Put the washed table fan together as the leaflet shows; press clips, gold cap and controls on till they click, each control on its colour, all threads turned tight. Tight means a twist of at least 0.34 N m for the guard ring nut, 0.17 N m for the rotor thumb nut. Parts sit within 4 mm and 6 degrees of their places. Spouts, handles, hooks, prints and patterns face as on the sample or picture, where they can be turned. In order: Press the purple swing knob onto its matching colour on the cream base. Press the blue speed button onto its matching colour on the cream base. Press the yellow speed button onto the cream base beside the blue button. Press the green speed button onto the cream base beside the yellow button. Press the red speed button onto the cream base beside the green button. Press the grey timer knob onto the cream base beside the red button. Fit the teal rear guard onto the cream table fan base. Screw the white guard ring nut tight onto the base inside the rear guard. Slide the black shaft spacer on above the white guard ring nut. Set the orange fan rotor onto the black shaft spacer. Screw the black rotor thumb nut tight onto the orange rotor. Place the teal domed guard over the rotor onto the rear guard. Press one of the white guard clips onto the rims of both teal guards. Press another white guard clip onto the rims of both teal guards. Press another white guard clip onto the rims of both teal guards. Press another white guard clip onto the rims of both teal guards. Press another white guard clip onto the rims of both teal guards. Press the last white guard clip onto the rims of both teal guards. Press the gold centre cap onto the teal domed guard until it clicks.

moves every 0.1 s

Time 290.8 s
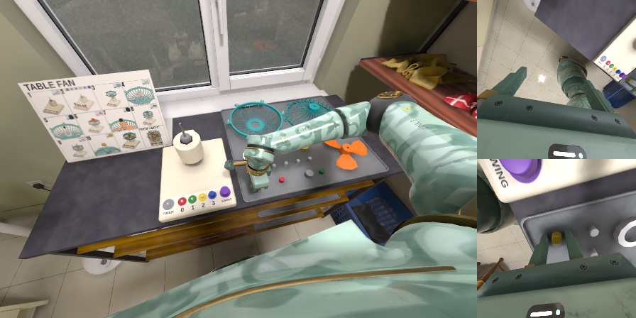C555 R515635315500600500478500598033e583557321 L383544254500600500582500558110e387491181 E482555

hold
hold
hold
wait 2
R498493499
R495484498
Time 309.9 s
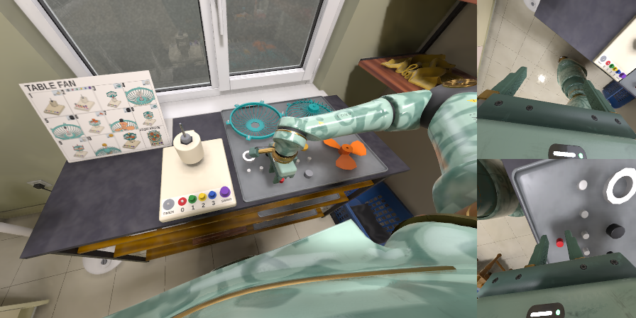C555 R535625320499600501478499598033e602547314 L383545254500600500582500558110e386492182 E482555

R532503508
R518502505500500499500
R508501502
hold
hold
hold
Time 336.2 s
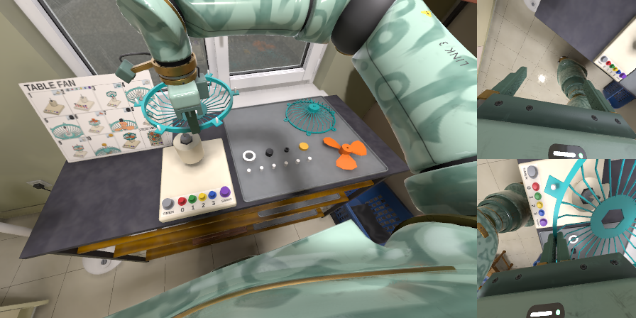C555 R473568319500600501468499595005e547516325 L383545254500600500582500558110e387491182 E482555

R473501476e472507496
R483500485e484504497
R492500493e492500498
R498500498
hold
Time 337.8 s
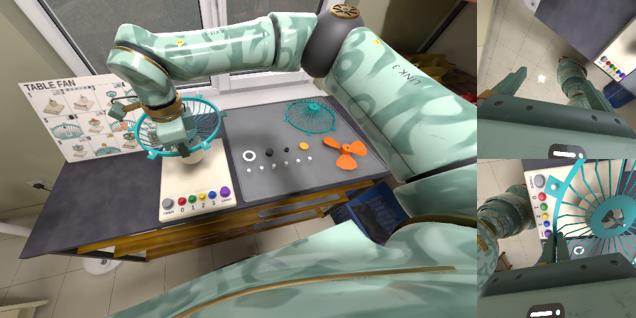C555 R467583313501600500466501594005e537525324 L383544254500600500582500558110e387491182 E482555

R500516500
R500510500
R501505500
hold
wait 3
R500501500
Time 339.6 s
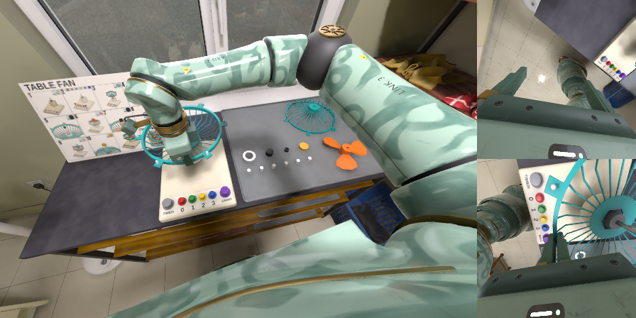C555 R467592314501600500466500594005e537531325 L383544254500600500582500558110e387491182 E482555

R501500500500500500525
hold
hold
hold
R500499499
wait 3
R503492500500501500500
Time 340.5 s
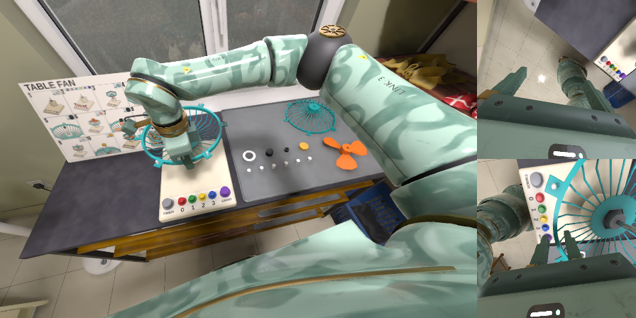C555 R467592314501600500466500594030e537531325 L383544254500600500582500558110e387491182 E482555

R507485501500502500500
R517478503500506500500
R529477505500510500540
R541484510500514500500
R548496514499516500500
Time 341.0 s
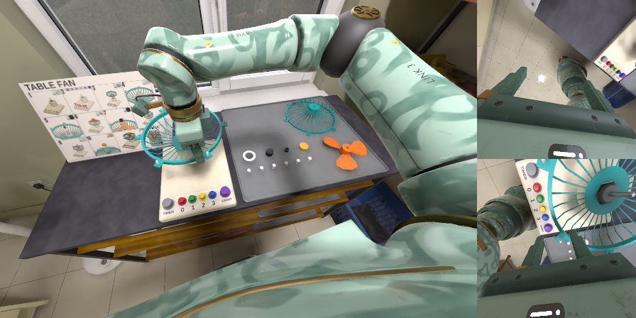C555 R478583316501600500479500598066e549526327 L383544254500600500582500558110e387491182 E482555

R550508519499517500500
R547517524500517500500e549516500
R541525528500517500500
R537529532500517500500
R532530536500517499500
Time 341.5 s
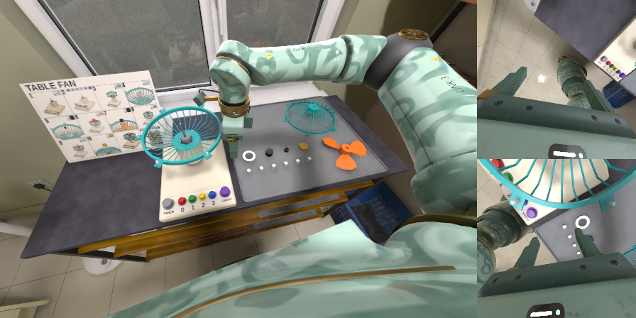C555 R500592329499600500509500600070e573534327 L383545254500600500582500558110e386492182 E482555

R528530539500517499500
R522532538501517500500
R518536535501517500500
R512542526501517500500
R507546517501516500500
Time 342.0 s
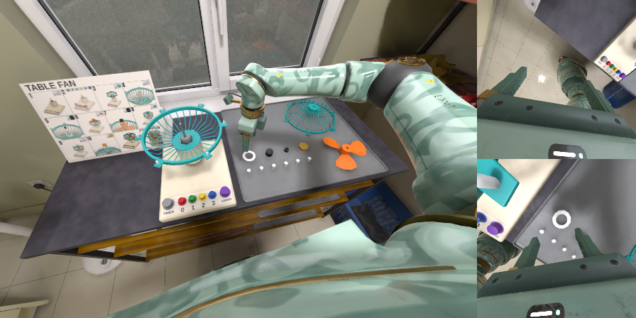C555 R511611347500600500539500592070e579544325 L383545254500600500582500558110e386492182 E482555

R503542509501514500500
R501533504501511500500
R499521501501506501500
R499510500
R500502499500501500500
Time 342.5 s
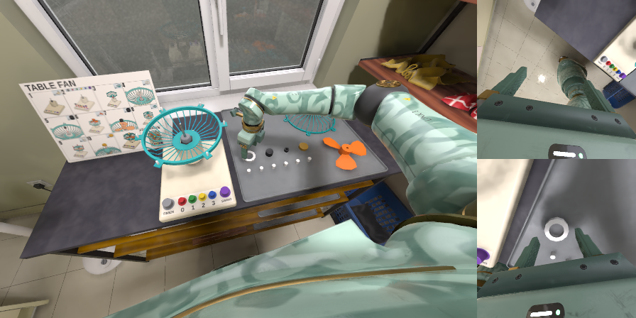C555 R512626350499600500553500585070e578553324 L383545254500600500582500558110e386492182 E482555

hold
R500499500500500500500
hold
R500500500
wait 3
R500503500
R500507499
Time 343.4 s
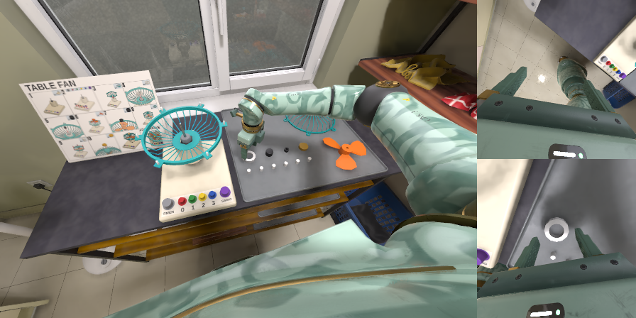C555 R512626350499600500554500584070e577553324 L383545254500600500582500558110e386492182 E482555

R500513499
R501517499
R501517499
R500514500
R500510500
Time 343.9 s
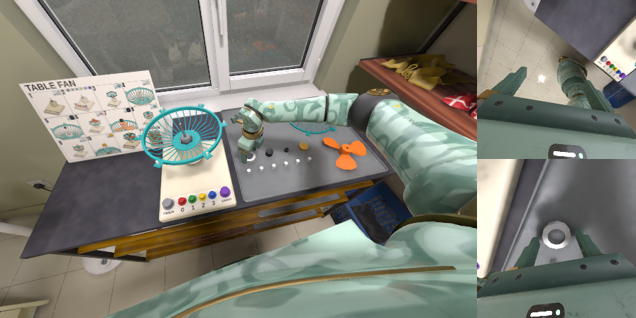C555 R512634350500600500554500584070e576557323 L383545254500600500582500558110e386492182 E482555

R500506500
hold
hold
R500500499
hold
R500500500500500500460
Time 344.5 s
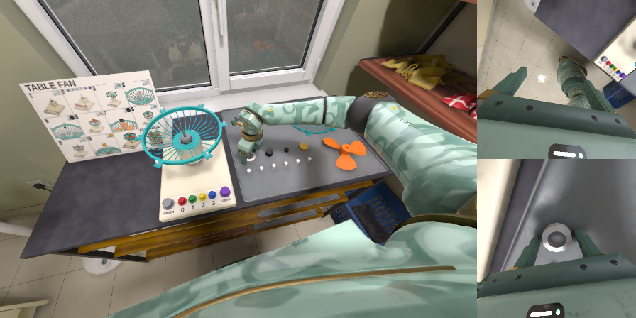C555 R512636350500600500554500584070e576558323 L383545254500600500582500558110e386492182 E482555

R500499500500500500460
R500499500500501500460
R500499500500501500490
R501500500500500500490
R501500499500499500490
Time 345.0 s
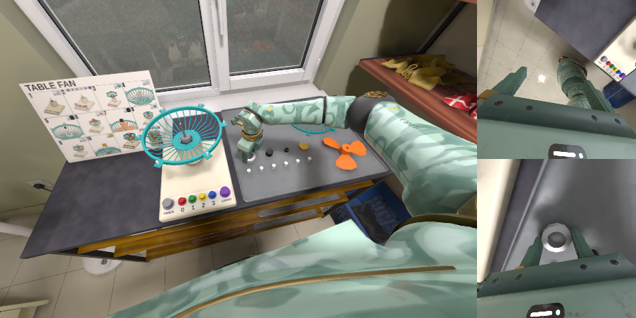C555 R512636350500600500554500584055e576558323 L383545254500600500582500558110e386492182 E482555

hold
hold
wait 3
R500492500500499500500
R500483500500497500500
R499473500500492500500
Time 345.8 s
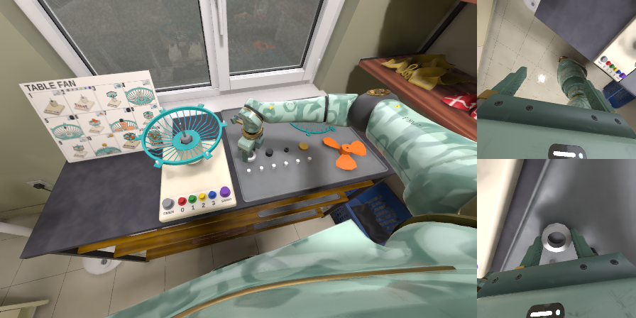C555 R512633350500600500552500585055e576557323 L383545254500600500582500558110e386492182 E482555

R499468499500487500500
R499467500500484500500
R500469500500482500500
R499471499500480500500
R499472499500480500500
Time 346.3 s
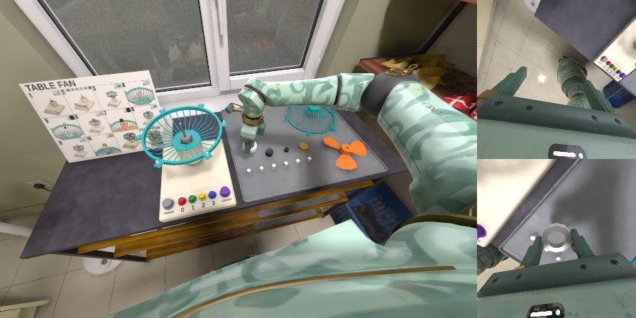C555 R512617350499600501525500597055e578546325 L383545254500600500582500558110e386492182 E482555

R498473500500480500500
R498473500500481500500
R496473499500481499500
R495473499500481499500
R493474499500480500500
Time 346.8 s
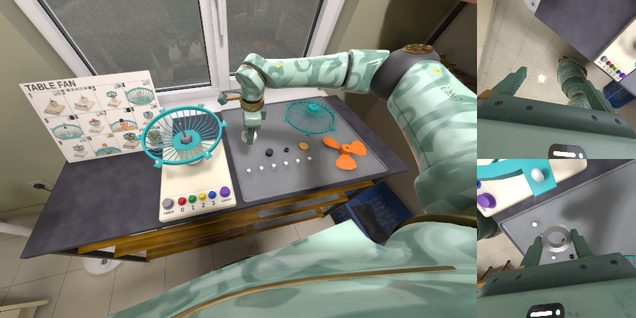C555 R510603349500600501490499600055e578537326 L383545254500600500582500558110e386492182 E482555

R492474498500480500500
R491474498500480500500
R491474499500481500500
R491474499500481500500
R490475498500481500500
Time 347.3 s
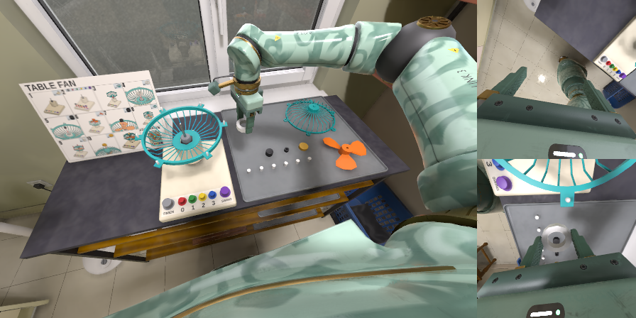C555 R506589349499600501456499590055e574528326 L383545254500600500582500558110e386492182 E482555

R489477498500481500500
R486480498500480500500
R482484497500480500500
R479489497500481500500
R476493497500481500500
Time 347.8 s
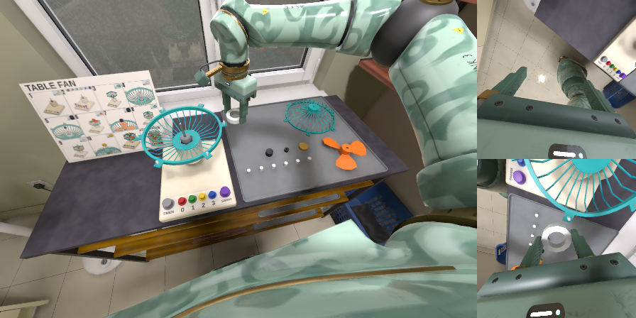C555 R497580348500600500427500569055e567522326 L383545254500600500582500558110e386492182 E482555

R475495496501481500500
R474497496501480500500
R473497496500480500500
R473497496500481500500
R474497496501481501500
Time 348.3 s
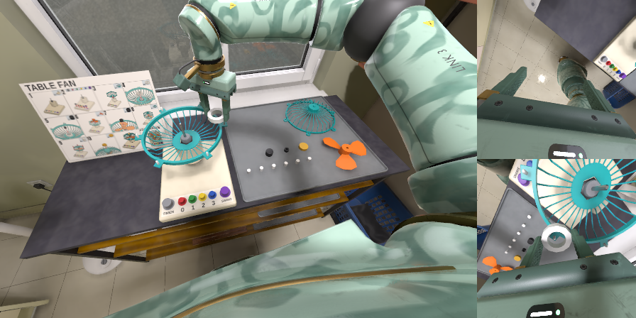C555 R484578346500600500408500539055e553519326 L383545254500600500582500558110e387492182 E482555

R474497496500480501500
R473496496500480500500
R473497496500481500500
R473497496501481500500
R474498496501481500500
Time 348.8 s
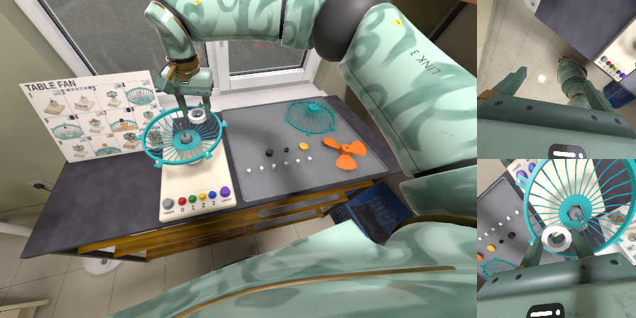C555 R470577344500600500400500505055e539518324 L383545254500600500582500558110e387492182 E482555

R475499496500481500500
R477501496500482501500
R480502497500484501500
R486502498501488500500
R492501499501492500500
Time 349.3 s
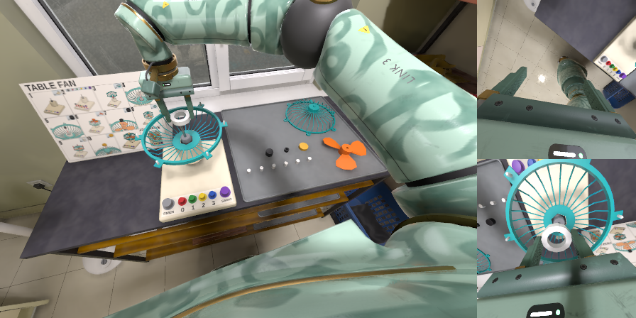C555 R458578343500600500403500475055e527519320 L383545254500600500582500558110e387492182 E482555

R496501499500496500500
R499500500500498500500
hold
hold
hold
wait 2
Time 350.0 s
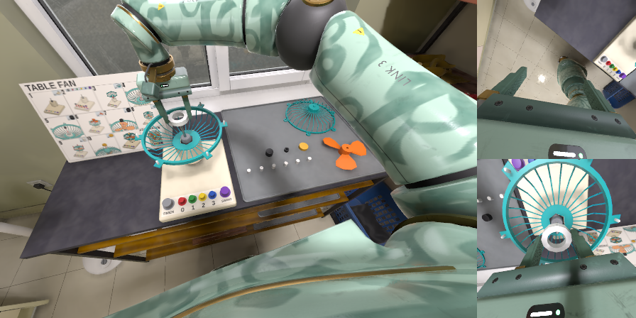C555 R457578343500600501404500471055e526520319 L383545254500600500582500558110e387492182 E482555

R500504499500498500500
R500510499500496500500
R500518499500492500500
R500524500500489500500
R500528499500488500500
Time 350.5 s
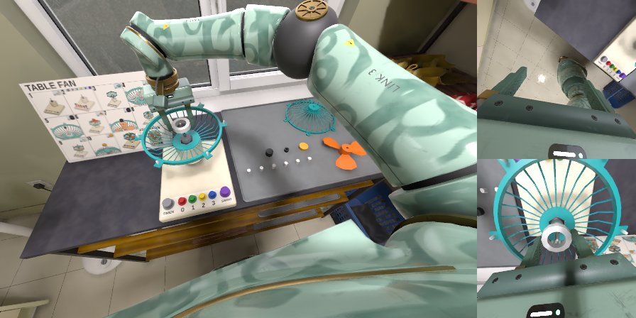C555 R457586342500600501409500459055e526523320 L383545254500600500582500558110e386492182 E482555

R499528499500488501500
R499525499500490500500
R500520500500493500500
R500514500
R500510499
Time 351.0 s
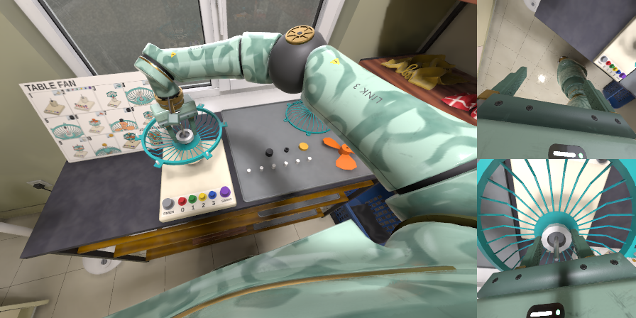C555 R457597342500600500415500447055e525530320 L383545254500600500582500558110e387492182 E482555

R500505499
R500503500
hold
R500504500
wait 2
R500504499500521500500e502506501
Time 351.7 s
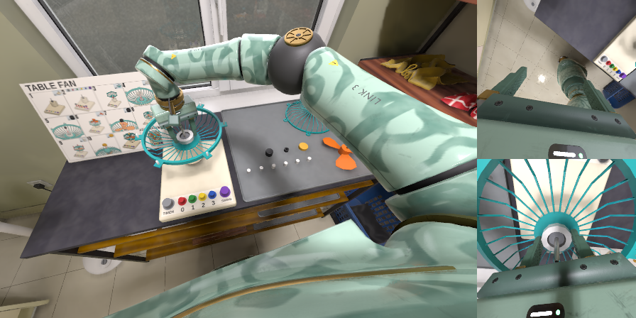C555 R457598343500600501414500450055e525531321 L383545254500600500582500558110e386492182 E482555

R500504499500543501500e502509503
R500504500500553501500
R500504500500555501500
R500503500499556501500
R500503500499556501500
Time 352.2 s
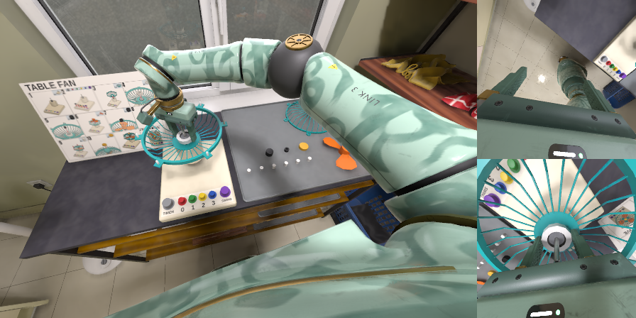C555 R457597342500600501409500540055e525533321 L383545254500600500582500558110e387492182 E482555

R500503500500555501500
R500503499500555501500
R501503499500556501500
R501503499500556501500
R501503499500555501500e505511501
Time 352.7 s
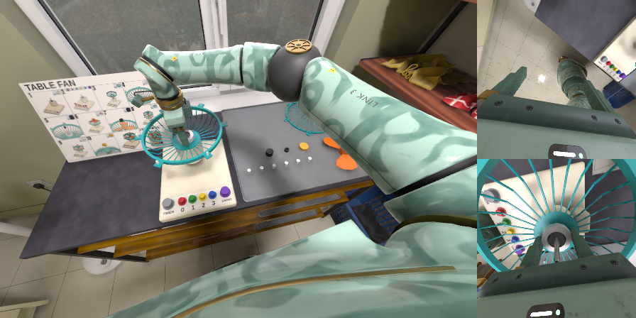C555 R457597342500600501482500598055e525535321 L383545254500600500582500558110e387492182 E482555

R501503499500555501500
R501503499500555501500
R501503499500555501500
R501503499500556501500
R501503498500556501500
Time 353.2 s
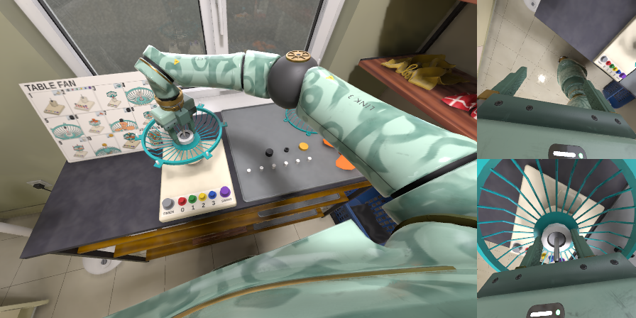C555 R457598343500600501572500570055e526539321 L383545254500600500582500558110e387492182 E482555

R501503498500556501500
R501503498499555501500
R501503498499555501500
R501503498499555501500e502513500
R500502498499555501500
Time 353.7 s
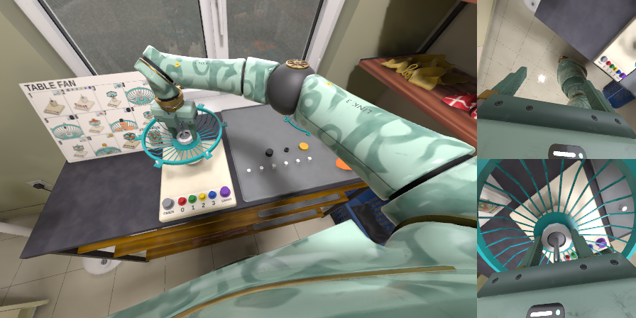C555 R457598343500600501598500479055e526542321 L383545254500600500582500558110e387492182 E482555

R500502498499556502500
R500502498499555502500
R500502498500555502500
R500502498500555502500
R500502498500556502500
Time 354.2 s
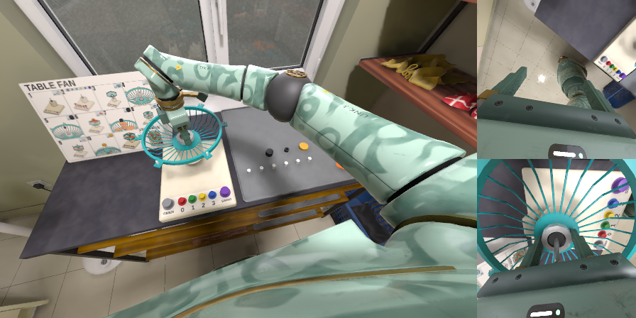C555 R457598342500600500537500407055e526546320 L383545254500600500582500558110e387492182 E482555

R500502499500555501500e502506500
R500502499500555501500e502502501
R500502499500555501500
R500502499500552501500
R500502499500534501500
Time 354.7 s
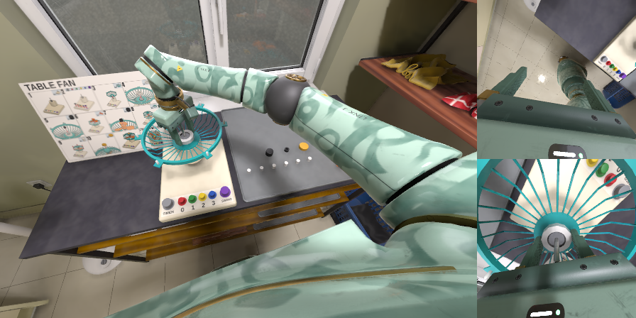C555 R457598342500600500448500414055e526548320 L383544254500600500582500558110e387491182 E482555

R500502499501514501500
hold
hold
R500501499
R500500499500500500511
hold
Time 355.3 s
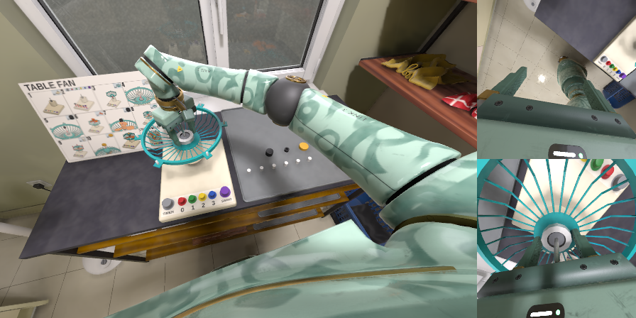C555 R457598342500600500444500417066e526548320 L383544254500600500582500558110e387491182 E482555

hold
R500499500
R500499500500497501500
R500499500500478500500
R501500500501458500500
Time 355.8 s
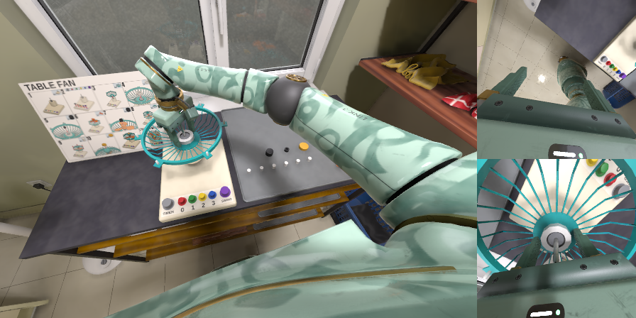C555 R457598342500600500462500407066e526548320 L383544254500600500582500558110e387491182 E482555

R500499500501448500500
R500499500500446500500
R500499500500445500500
R501500500501445500500
R501499500501446500500
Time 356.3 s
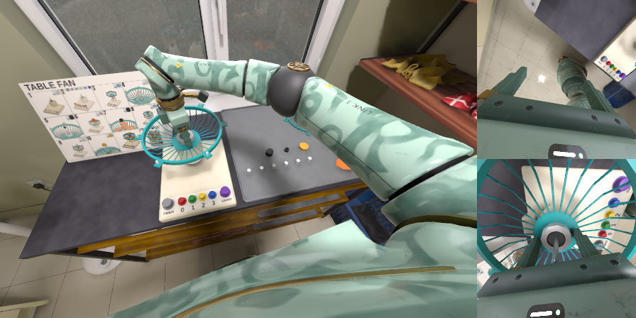C555 R457598342499600501555501416066e527543321 L383544254500600500582500558110e387491182 E482555

R500499499500446500500
R500499499500445500500
R500500500501446500500
R501500500501445500500
R500500500501446500500
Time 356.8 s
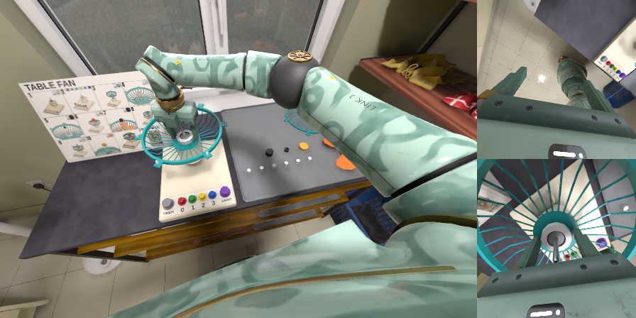C555 R457598342499600500600501499066e527539321 L383544254500600500582500558110e387491182 E482555

R500499500501446500500
R500499500501445500500e499497500
R501500499500445499500
R501500499500446499500
R500499500500446500500
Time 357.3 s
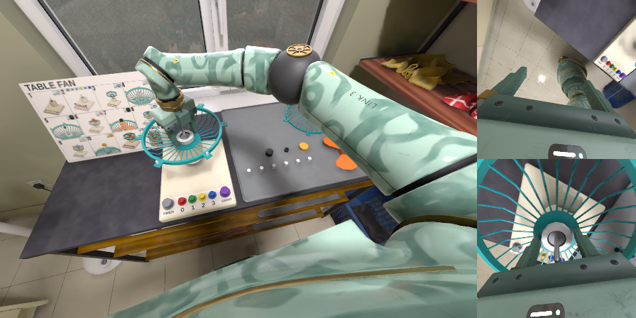C555 R457598342500600500556500583066e526536321 L383545254500600500582500558110e387492182 E482555

R500499500501446500500
R500500500501445500500
R500500499500445500500
R500499500500445500500
R501499500500445500500
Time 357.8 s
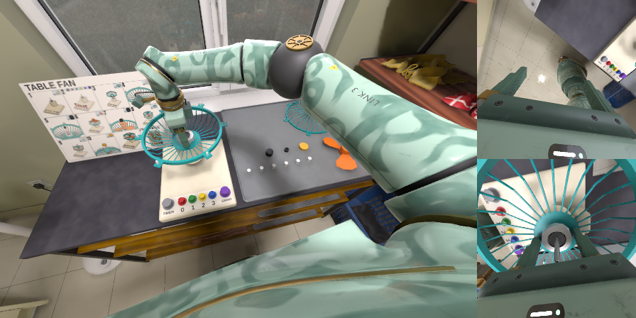C555 R457598342499600501462499593066e526533321 L383545254500600500582500558110e387492182 E482555

R500499499500446500500
R500499500500445500500
R500499500501445500500
R501500500501446500500
R501500499500446500500
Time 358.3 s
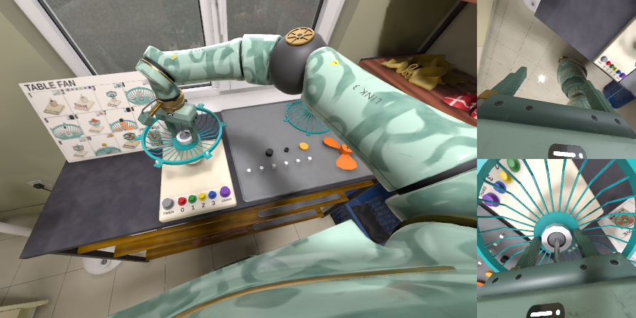C555 R457598342499600501402499520066e525531321 L383545254500600500582500558110e387492182 E482555

R500499499500449499500
R500499500501467500500
hold
R501500500500498500500
R500500499500500500460
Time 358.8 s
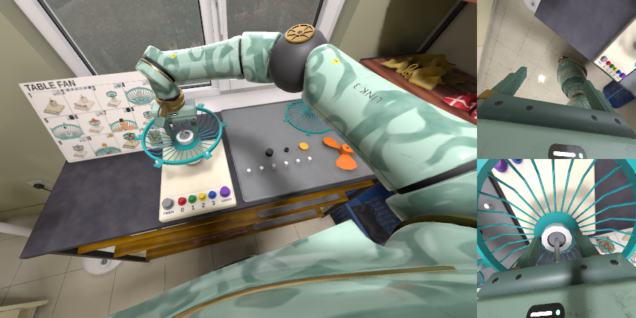C555 R457598342499600501402499481066e525530320 L383545254500600500582500558110e387492182 E482555

R500500499500500500460
R500499500500500500460
R500499500500501500490
R500499500500501500490
R500500500500500500490
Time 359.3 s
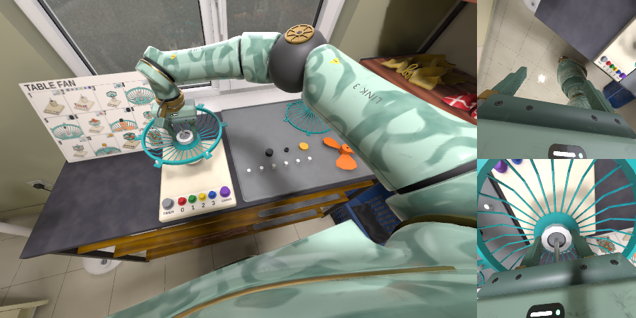C555 R457598342499600501402499482055e525530320 L383545254500600500582500558110e387492182 E482555

R500501500500503500500
R500501500499522500500e500505500
R500501500499542500500
R500501500499553500500
R500501500499555500500
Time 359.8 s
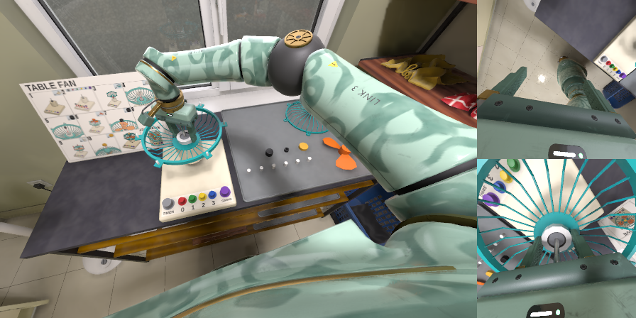C555 R457598342500600501408499539055e525531321 L383545254500600500582500558110e387492182 E482555

R500501500499556501500
R501501500499556501500
R501501500499556501500e503508502
R501501499499555501500
R501501499499555501500
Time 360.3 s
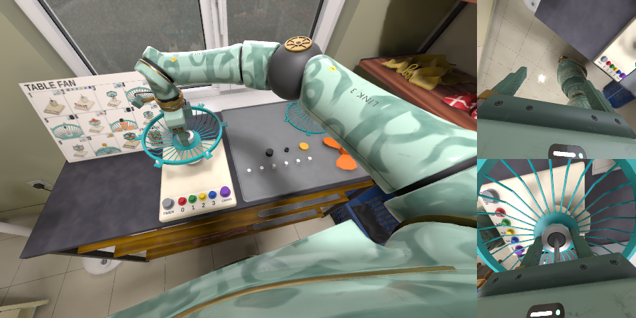C555 R457598342500600501483499599055e525534321 L383545254500600500582500558110e387492182 E482555

R501501499499556501500
R501501499499555501500
R501500499499555501500
R501500498499555501500
R501500498500556501500
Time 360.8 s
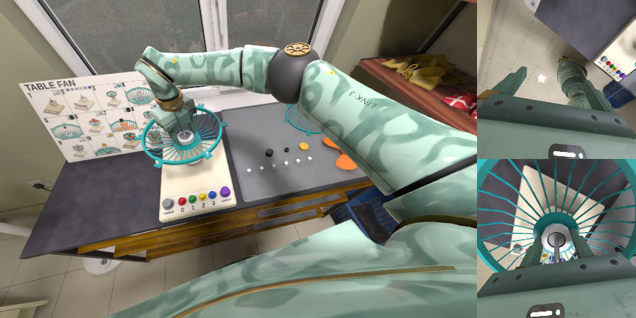C555 R457598342501600501573499568055e525536321 L383545254500600500582500558110e387492181 E482555

R501500498500556502500
R501500498500555502500e504511502
R501500498499555502500
R501500498499556502500
R500500498499556502500
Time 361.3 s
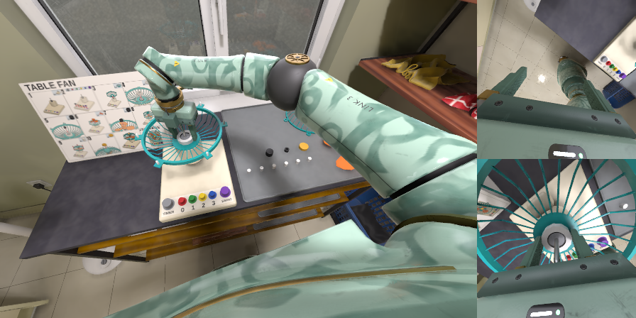C555 R457598343501600501597499476055e526540321 L383545254500600500582500558110e387492182 E482555

R500500498499556502500
R500500498500555502500
R500500498500555502500
R500500498500555502500
R500500498500556502500
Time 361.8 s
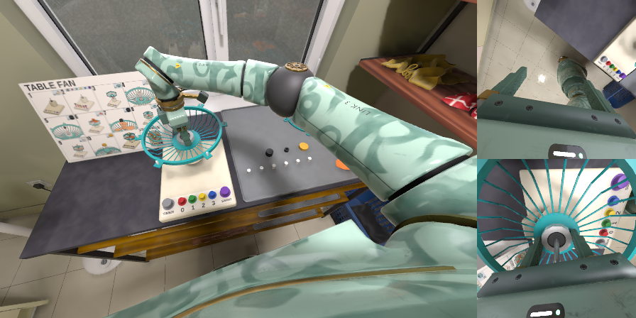C555 R457598342501600500533500406055e526543320 L383545254500600500582500558110e387492182 E482555

R499500498501556502500
R499500499501555501500
R499499499501555501500e501514498
R499499499501552501500
R500499499501534501500
